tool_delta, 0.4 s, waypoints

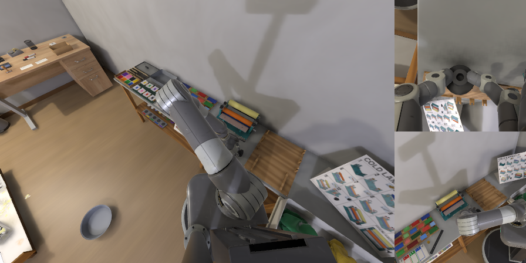R 286 863 385, 59 78 -21, 33 0 94, 19, tips 0 -23 176, 30 108 171, 0 20 177, -30 94 176. Base. Camera 897, 0 84 54, 100 0 0

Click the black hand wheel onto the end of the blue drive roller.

R504500505500499500485t500509497i500499501m500489496r500500500 B500500500
